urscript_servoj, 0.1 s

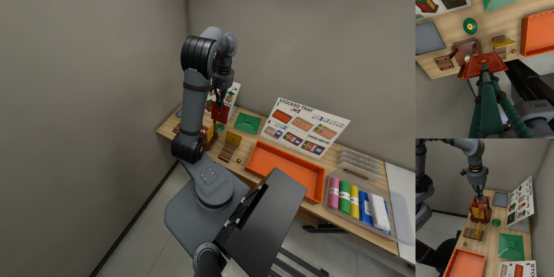R joints 12 59 20 93 -23 80 -46, 329 -370 338, -1 1 -100, -74 -67 0, 7. Torso joints 859. Camera -13 116 881, 37 -42 -83, -75 -67 0
servoj([0.2060, 1.0327, 0.3571, 1.6187, -0.4018, 1.3965, -0.7996])
rq_move(240)
set_torso([0.859])

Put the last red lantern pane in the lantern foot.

servoj([0.1988, 0.9134, 0.4340, 1.4837, -0.4149, 1.4524, -0.7044])
rq_move(255)
